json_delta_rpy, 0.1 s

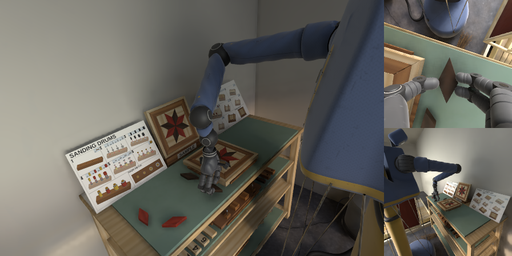R 520 57 48, 0 0 -100, 0 100 0, 32, tips 0 -30 159, 15 25 160, -15 25 160. Camera 132 752 773, 49 -74 -46, -86 -51 -10

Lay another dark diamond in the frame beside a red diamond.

{"arm": {"position": {"x": 2.1, "y": -16.7, "z": 12.4}, "rotation": {"roll": 0.0, "pitch": 0.0, "yaw": -3.1}, "grip": 0.11}}
